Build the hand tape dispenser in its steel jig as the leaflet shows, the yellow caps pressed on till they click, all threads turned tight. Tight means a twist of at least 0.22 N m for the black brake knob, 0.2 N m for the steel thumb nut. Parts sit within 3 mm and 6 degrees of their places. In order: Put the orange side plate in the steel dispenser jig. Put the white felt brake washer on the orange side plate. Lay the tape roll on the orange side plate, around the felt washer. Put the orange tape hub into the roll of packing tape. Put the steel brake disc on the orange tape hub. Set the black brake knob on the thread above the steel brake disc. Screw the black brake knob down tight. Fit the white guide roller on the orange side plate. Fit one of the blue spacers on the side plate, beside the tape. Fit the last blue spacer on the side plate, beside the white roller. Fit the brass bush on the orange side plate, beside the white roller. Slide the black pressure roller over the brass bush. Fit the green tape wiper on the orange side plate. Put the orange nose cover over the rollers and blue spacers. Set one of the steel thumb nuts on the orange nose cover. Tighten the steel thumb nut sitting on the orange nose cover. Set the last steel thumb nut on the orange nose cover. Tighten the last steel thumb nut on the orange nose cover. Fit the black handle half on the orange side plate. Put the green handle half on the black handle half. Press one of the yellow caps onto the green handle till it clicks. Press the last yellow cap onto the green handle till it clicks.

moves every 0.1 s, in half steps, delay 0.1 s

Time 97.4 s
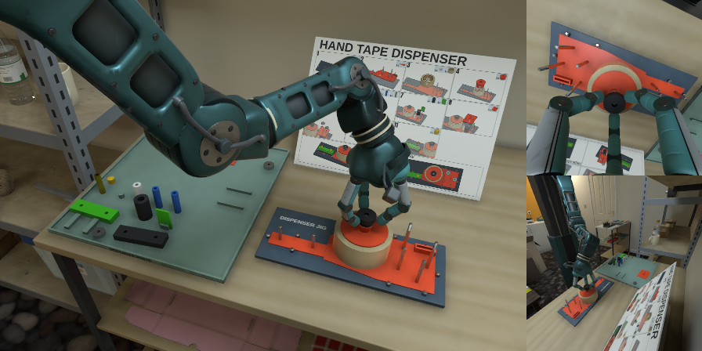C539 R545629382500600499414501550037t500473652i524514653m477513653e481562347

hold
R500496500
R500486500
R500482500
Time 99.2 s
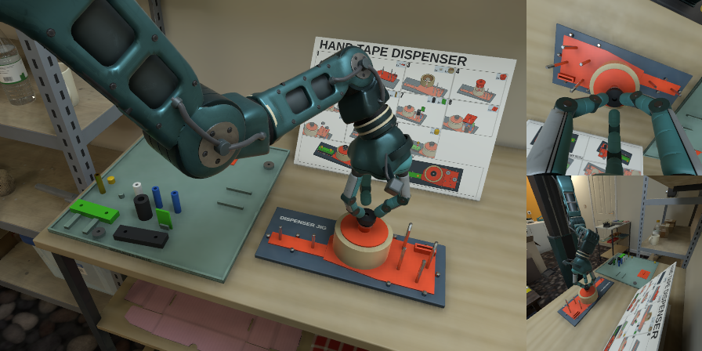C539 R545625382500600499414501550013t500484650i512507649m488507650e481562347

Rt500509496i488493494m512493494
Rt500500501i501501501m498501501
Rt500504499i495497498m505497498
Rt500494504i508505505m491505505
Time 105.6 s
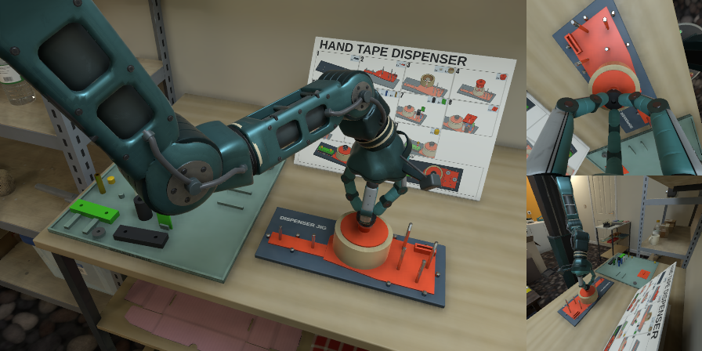C539 R544627381500600500400500490019t500481652i514508651m484510652e475567338

R499510501499618501500i504502502
R499510501499622501500i504502503
R499510501500624500500i505503503
R499508501500624500500i505503504m500500501
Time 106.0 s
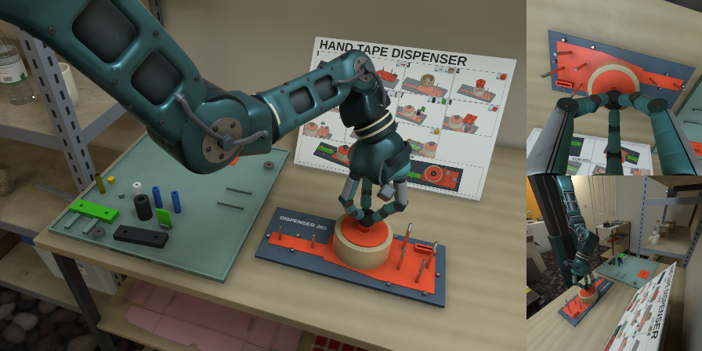C539 R544627382500600501435499576019t500481652i514508650m484509652e485559351

R501508501499622501500i506503504
R500502500496588501500
R500492500i507504504
R500490500497476500500i507504504
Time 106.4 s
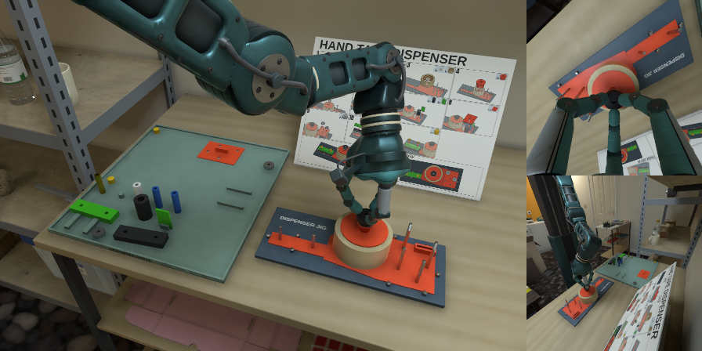C539 R545626382500600500489500599021t500481652i517510653m483510653e495549358

R499494499500420500500i503502501
R496496499500388500500i498499498
R496496496499380499500i496498498
R499498496499380499500
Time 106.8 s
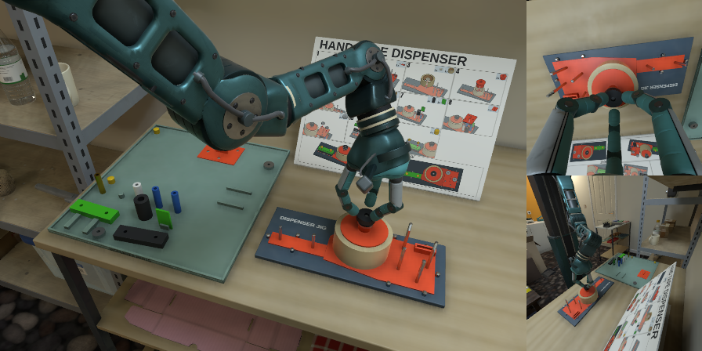C539 R544625382499600500435499576023t500481652i519511653m483510653e487557353

R501502499500380500500
R503502500501382499500
R500502500501386499500
R499504499501414499500
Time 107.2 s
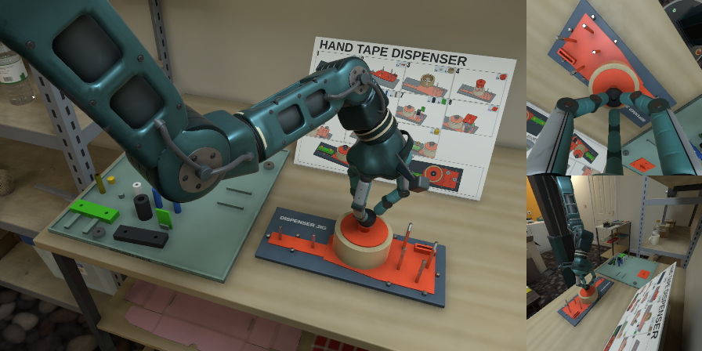C539 R544625382500600499400500499021t500481652i516509653m484510653e476566342

R500514497501458499500
R500518500501512501500
R500512500501564501500
R500508500500596500500
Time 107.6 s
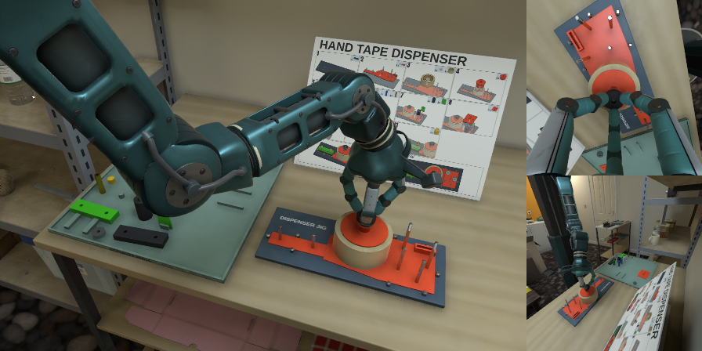C539 R544627382500600500402500482021t500481652i516509653m484509653e475567338

R500508500499614501500
R500508500499622501500
R499508499499624501500
R499508499497624500500t500500501m500500499
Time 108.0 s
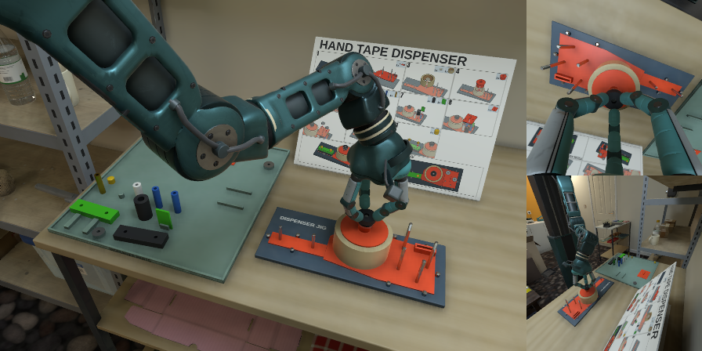C539 R545627382500600501420499560021t500481652i516510653m484509653e481562347

R499508499499624501500
R499504499497610503500
R499496499497564503500
R497488500499508501500t500499501m500500501
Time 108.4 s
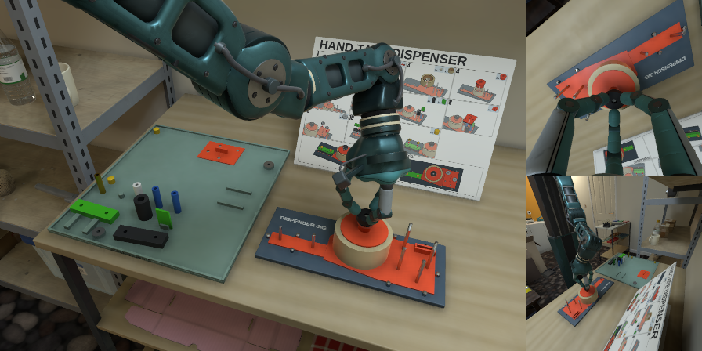C539 R545627382500600501487499599021t500482653i517510653m484509652e494550357

R497490500500446500500
R497494500500402500500
R496498496499382499500t500500499
R497498497499380499500
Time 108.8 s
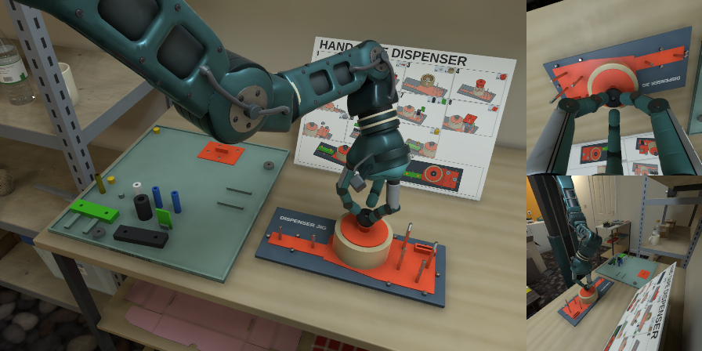C539 R544626382499600501444499583021t500481653i516509653m484509653e488556354

R501500499500380500500
R503502500500380500500
R501502499501384499500
R500502497501396499500
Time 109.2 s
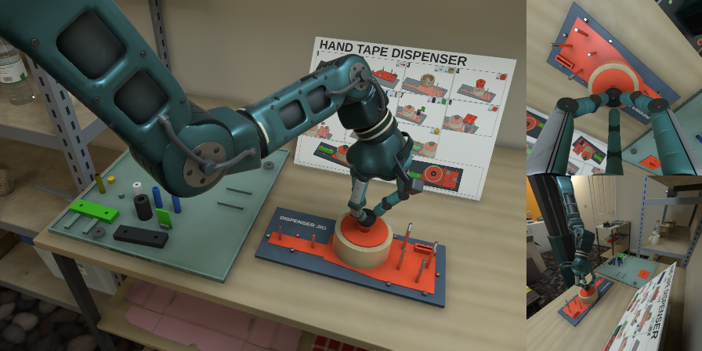C539 R544626382499600499400499509021t500481652i516509653m484509653e477565343

R500508500501434499500
R500516500501482499500
R500516500500540500500
R499508499500582500500
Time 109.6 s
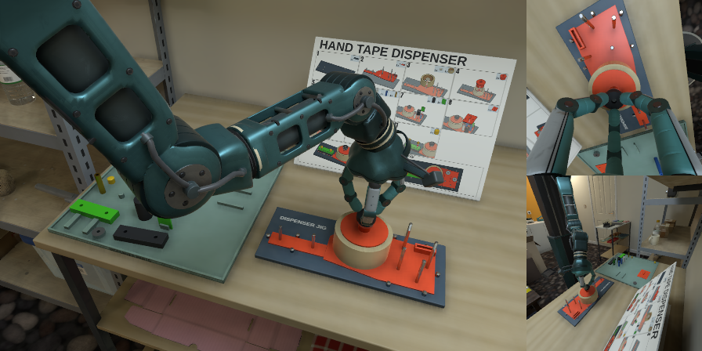C539 R544627382500600500403500475021t500481652i516509653m484509652e475567338

R500508500500606500500
R500508500499618501500
R500508500499624501500t500500501
R499508499499626501500
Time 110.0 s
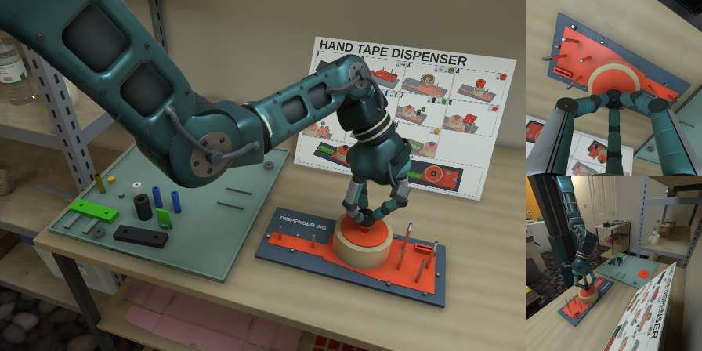C539 R544627382500600501413500550021t500482652i517510653m484509652e479564345

R499508499499624501500
R499508499497622503500
R497500497497588503500t500499501
R497492497
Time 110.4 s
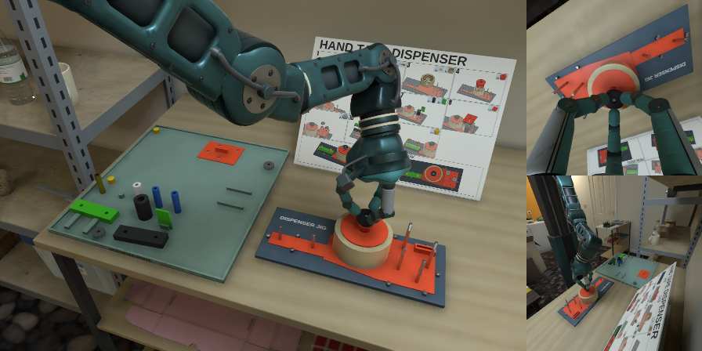C539 R545627382501600501482499598021t500482652i517510653m484509653e492551357

R497490500499476501500t500498501
R497492500500420500500
R496496499500388500500
R497498497500380500500t500500499
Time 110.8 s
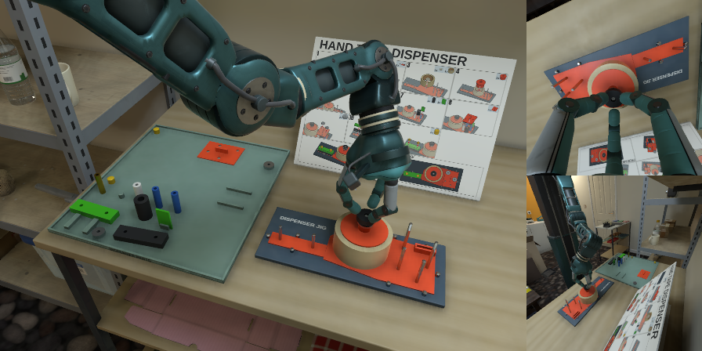C539 R544626382500600501454499589021t500481653i516509653m484509653e490554355

R500500497499378499500
R501500499500380500500
R501500499501384499500
R501500499501386499500
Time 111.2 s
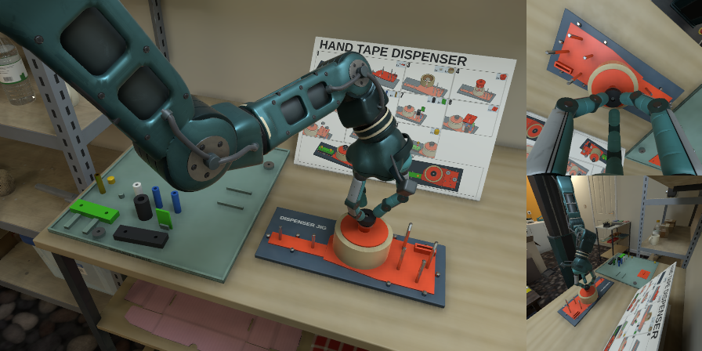C539 R544625382499600499402499520021t500481652i516509653m484509653e478564344

R501500499501414499500
R500500500501458499500
R500500500
hold
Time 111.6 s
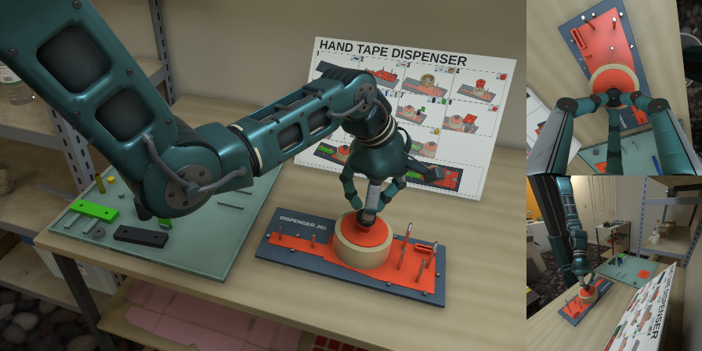C539 R544625381500600499404500470021t500481652i516509653m484509653e474567338

hold
R500512500
R500520500501506501500
R499516501501542501500
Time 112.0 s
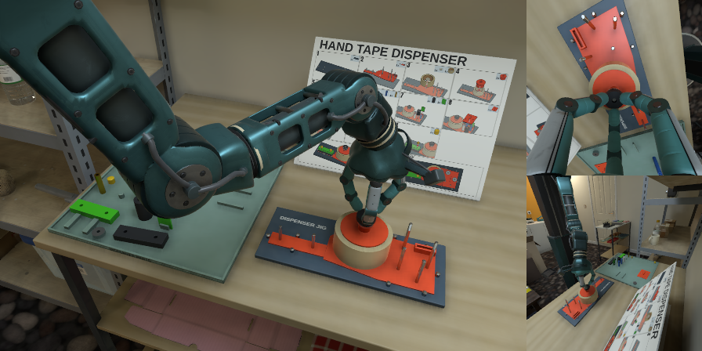C539 R545627382500600500404500471021t500481652i516509653m484509653e474567337

R499510501500582500500
R500510503499606501500
R501510501499618501500
R500510500497622500500t500501501
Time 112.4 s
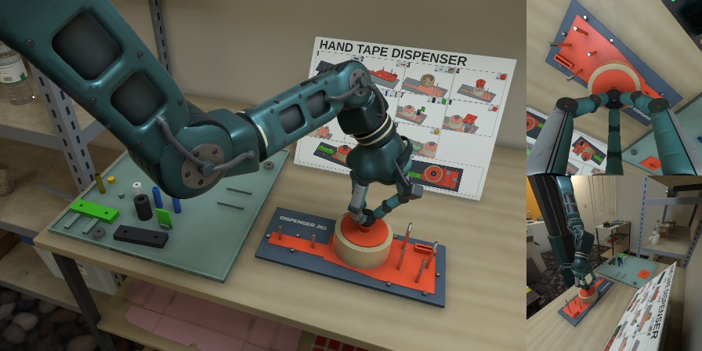C539 R545627382499600501405499530021t500481652i517510653m484509652e477565343

R500510500497624500500m499501501
R500510500499624501500
R499510501499622501500
R499502501497586503500
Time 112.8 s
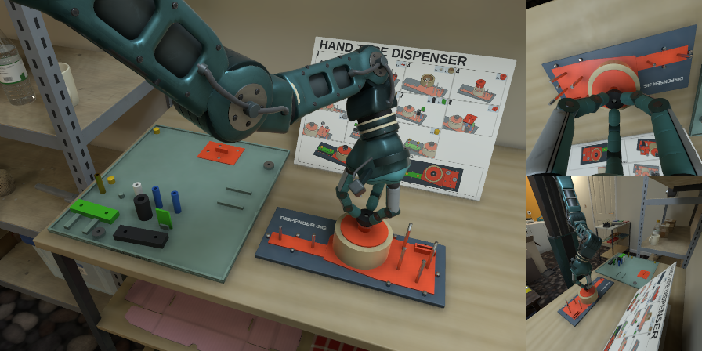C539 R545627382501600502464499593021t500482653i517510653m484509652e489555354

R499492501497538503500
R499490501499476501500i498499499
R497494500501418501500i499500500
R494496497500388500500
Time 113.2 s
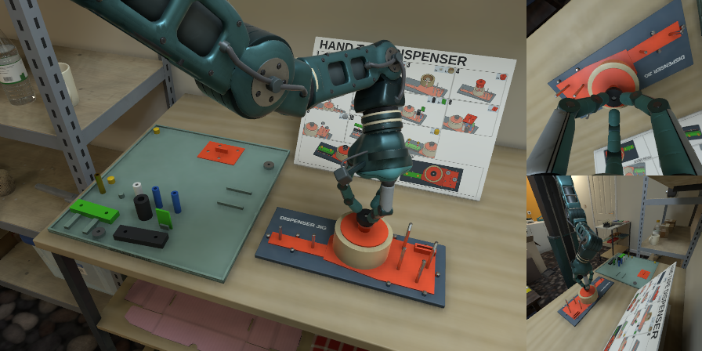C539 R545626382500600500474500596020t500482653i516509652m483510653e494550358

R496498496501380499500
R500500497501380499500
R501502499501380499500
R503500500500384497500
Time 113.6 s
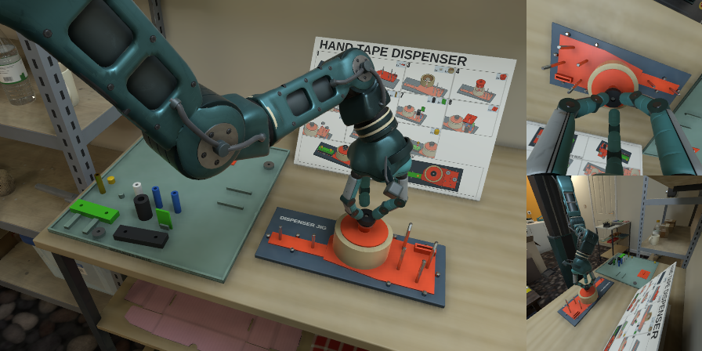C539 R544626382499600500405499531020t500482653i516509653m483510653e478564344

R500500500500390497500
R500504500501412499500
R500514500501454499500
R500518500503506500500
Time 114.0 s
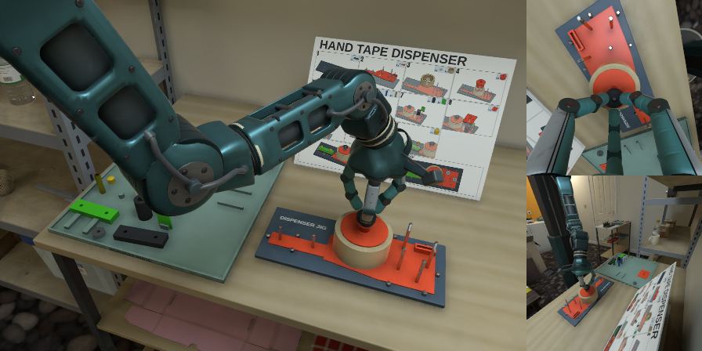C539 R545626382500600500404500472020t500482653i516509653m483510653e475567338

R499514499501560501500
R499514501500594503500i502501501
R497512503499612501500
R497512503499622501500t500499499i503502502m500500499
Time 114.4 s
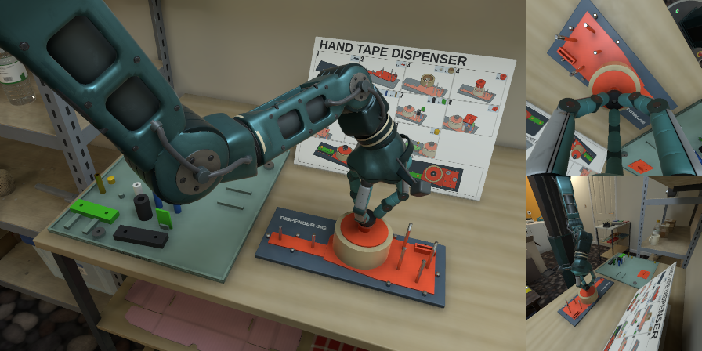C539 R545627381500600501401500517019t500482653i514508651m483510653e477566341

R499512501499626501500i504502502
R499512501500624500500i504503503
R500510503499624501500i505503504
R500508503499612501500
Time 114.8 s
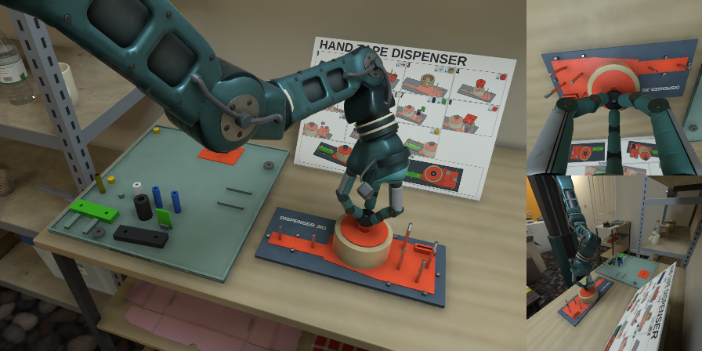C539 R545627382500600502461498592019t500481652i514508650m484510652e490553355

R500498500497570500500i506504505m500500501
R500492500497516500500i507504505
R500492500499452501500i507504504
R497496500500404500500
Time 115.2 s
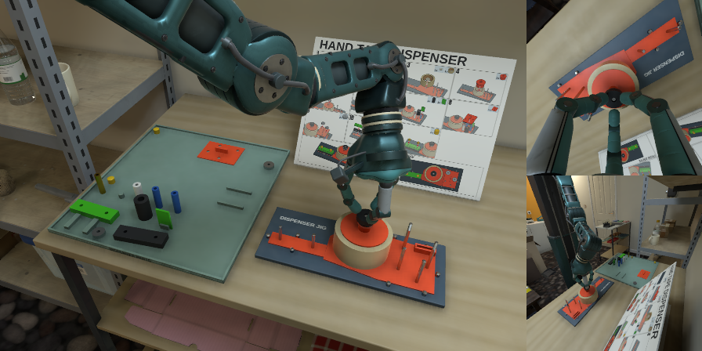C539 R545626382499600501483499599023t500481652i518510654m483510653e495549358

R494498497500382497500i498499499
R497498497500380497500i497498498
R500500497499380499500
R501500499500382500500i498499498
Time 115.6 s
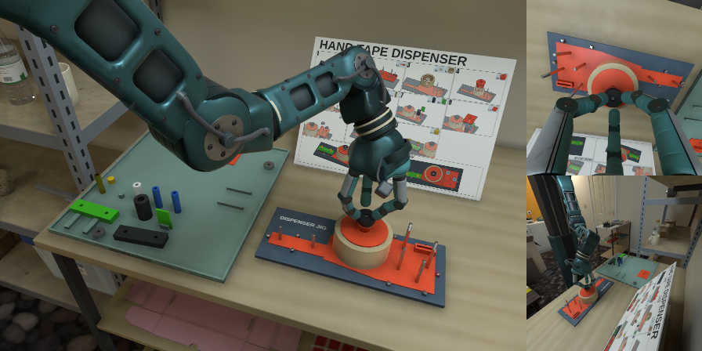C539 R544626382499600501415499553023t500481652i518510654m483510653e482561349

R501500499501386499500
R501500499501394499500
R500508500501428499500
R500516500501474499500
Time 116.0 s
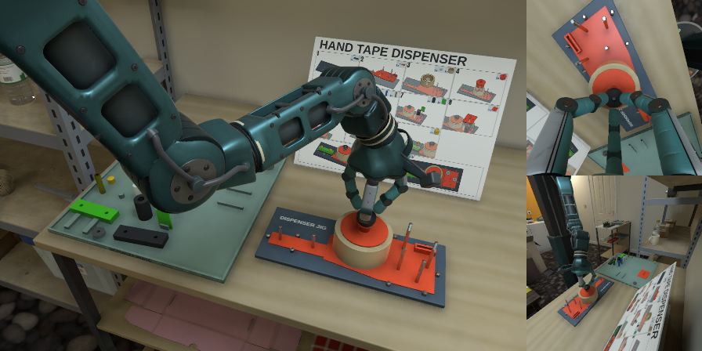C539 R545626382500600500403499476021t500481652i516509652m483510653e475567339

R499518499500530500500
R499512499501576501500
R499512501501604501500i502501502
R500512503499616501500
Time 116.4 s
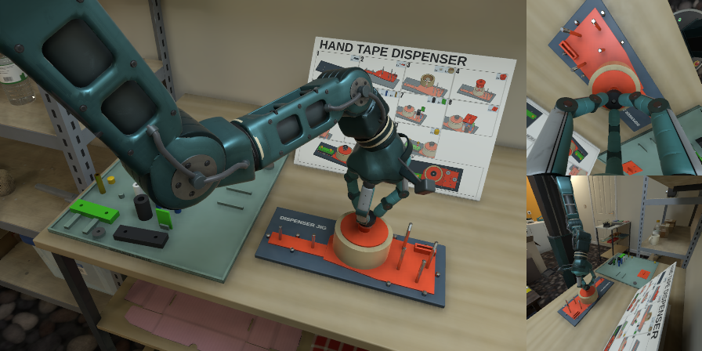C539 R545627381500600501400500505020t500481652i514508651m483510653e476566340

R500512503499622501500i503502503
R500512503499624501500
R500512503499624501500i504502504
R500512503497624500500i505503504
